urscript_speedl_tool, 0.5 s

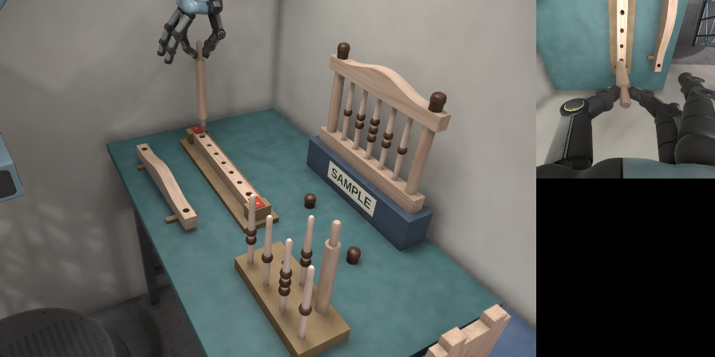R -171 428 1175, -7 100 -3, -88 -8 -48, 8, tips 0 -19 174, 30 95 177, 0 12 177, -30 94 177. Base. Camera 758, 3 59 81, 100 -4 0

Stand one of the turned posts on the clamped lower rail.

speedl(in_tool([0.000, 0.001, 0.070, 0.00, 0.00, 0.00]), a=5)
rq_move(255)
set_thumb([0.000, 0.000, 0.000])
set_index([0.000, 0.000, 0.000])
set_middle([0.000, 0.000, 0.000])
set_ring([0.000, 0.000, 0.000])
set_base([0.000, 0.000, 0.000])
